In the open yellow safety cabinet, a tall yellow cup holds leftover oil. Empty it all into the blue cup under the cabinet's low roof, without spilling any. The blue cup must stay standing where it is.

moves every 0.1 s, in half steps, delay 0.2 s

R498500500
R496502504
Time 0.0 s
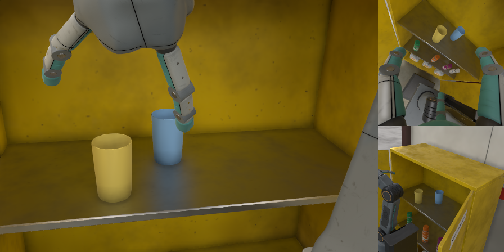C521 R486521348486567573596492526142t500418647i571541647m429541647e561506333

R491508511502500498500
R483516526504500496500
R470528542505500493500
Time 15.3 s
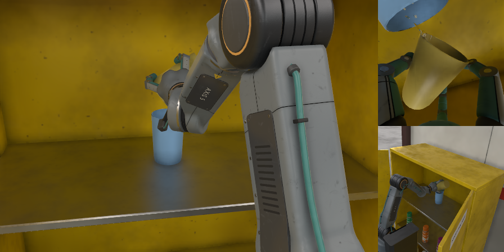C521 R492557479483500599443419490085t500437646i535528646m465526646e524510358

hold
hold
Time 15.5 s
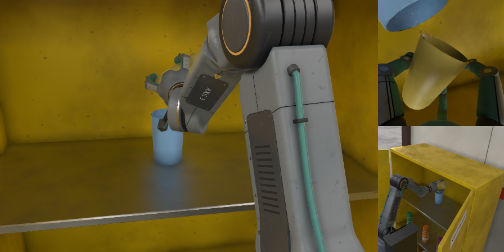C521 R492557479483500599443419490085t500437646i535528646m465526646e524510358

hold
hold
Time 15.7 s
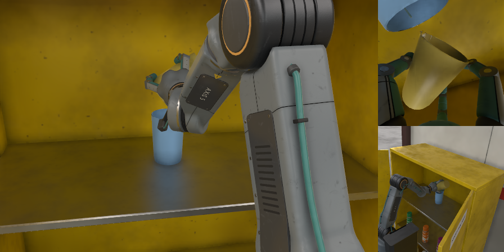C521 R492557479483500599443419490085t500437646i535528646m465526646e524510358

hold
hold
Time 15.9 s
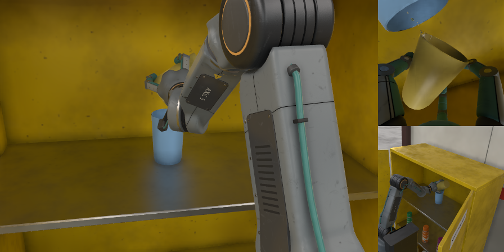C521 R492557479483500599443419490085t500437646i535528646m465526646e524510358

hold
hold
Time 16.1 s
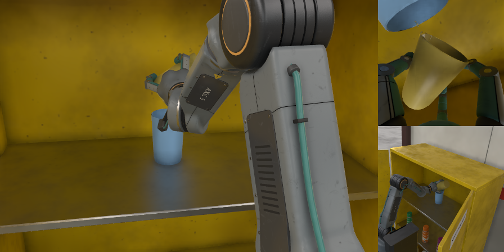C521 R492557479483500599443419490085t500437646i535528646m465526646e524510358

hold
hold
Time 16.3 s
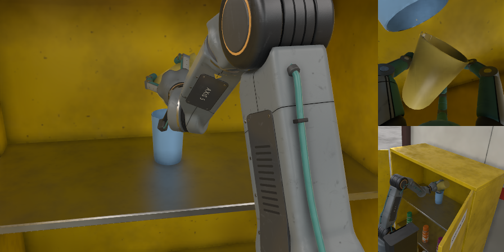C521 R492557479483500599443419490085t500437646i535528646m465526646e524510358

R502498500500500504500
R506498499499498508500
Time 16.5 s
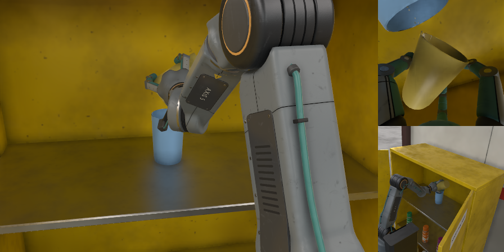C521 R492557479483500599443419490085t500437646i535528646m465526646e524510358

R512498501498498516500
R518498502497498525500
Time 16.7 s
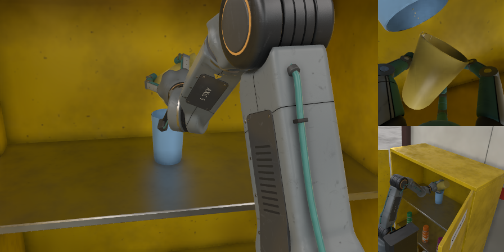C521 R492557480483500599444418490085t500437646i535528646m465526646e524510359

R523498504495500531500
R527500503494498535500
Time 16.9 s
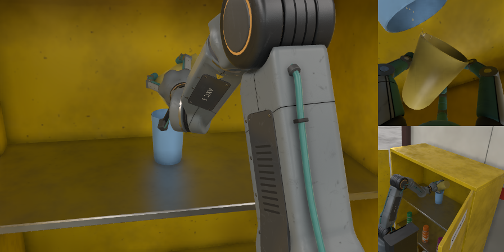C521 R494557480482500598450414491085t500437646i535528646m465526646e525510359

R527500503492498537500
R527500503492498537500
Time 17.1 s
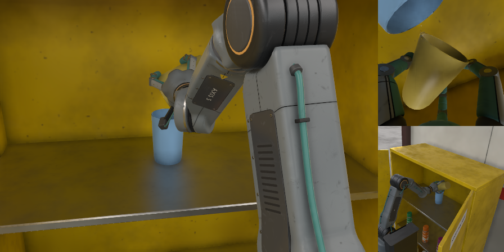C521 R495557480482500598456410492085t500437646i535528646m465526646e526510359

R525500503492498537500
R525500503492500537500
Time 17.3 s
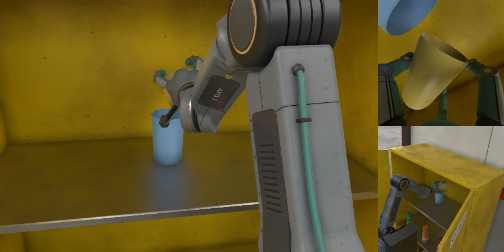C521 R498557481482500598467406494085t500437646i535528646m465526646e527510359

R522498502494500537500
R520494502494500537500
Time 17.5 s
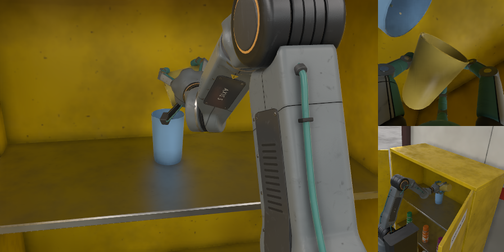C521 R500557481481500598481402497085t500437646i535528646m465526646e528510359

R516490498494500537500
R512486497494500537500
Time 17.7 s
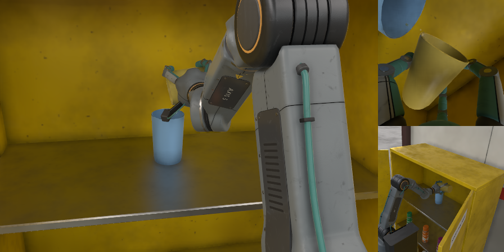C521 R502557481481500598492400498085t500437646i535528646m465526646e529510359

R506480495494500537500
R501476494494500537500
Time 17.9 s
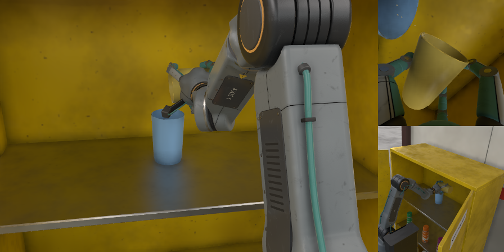C521 R503557481481500598500400500085t500437646i535528646m465526646e529509358

R497470490494500537500
R492468487494498537500
